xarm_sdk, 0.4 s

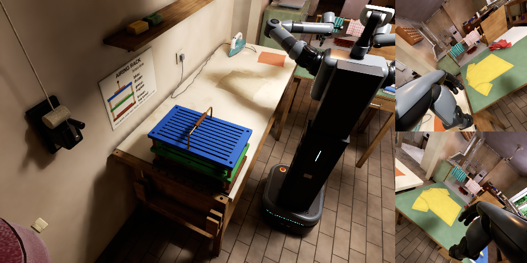R 581 -133 1133, 9 0 -100, 100 0 9, 59, tips 17 9 124, 27 84 125, 6 85 124, -16 85 121. L 582 138 1152, 9 0 -100, -100 -1 -9, 60, tips 16 -9 123, 27 -85 125, 6 -85 124, -16 -85 121. Base. Camera -1297 263 1885, 67 28 -69, 40 -92 0
right.set_servo_cartesian([580.7, -133.0, 1133.1, 174.9, 0.3, 90.1])
right.set_gripper_position(526)
right.move_thumb(16.9, 8.9, 124.0)
right.move_index(27.0, 84.5, 124.8)
right.move_middle(5.6, 85.1, 124.4)
right.move_ring(-16.0, 85.1, 120.9)
left.set_servo_cartesian([582.0, 138.0, 1152.3, -175.1, -0.2, -89.6])
left.set_gripper_position(529)
left.move_thumb(16.5, -8.6, 123.5)
left.move_index(27.0, -84.8, 124.6)
left.move_middle(5.6, -84.9, 124.5)
left.move_ring(-16.0, -85.1, 121.1)
base.move(0.0, 0.0, 0.0)

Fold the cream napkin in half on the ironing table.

right.set_servo_cartesian([581.3, -131.7, 1133.0, 175.0, 0.3, 90.1])
right.set_gripper_position(529)
right.move_thumb(17.0, 9.1, 123.9)
right.move_index(27.1, 84.3, 124.8)
right.move_middle(5.6, 85.5, 124.4)
right.move_ring(-15.8, 85.3, 120.9)
left.set_servo_cartesian([581.9, 138.9, 1151.8, -175.1, -0.3, -89.6])
left.set_gripper_position(525)
left.move_thumb(16.6, -8.6, 123.5)
left.move_index(27.3, -84.4, 124.6)
left.move_middle(5.6, -84.7, 124.5)
left.move_ring(-16.3, -85.3, 121.1)
base.move(0.1, 0.0, 9.9)
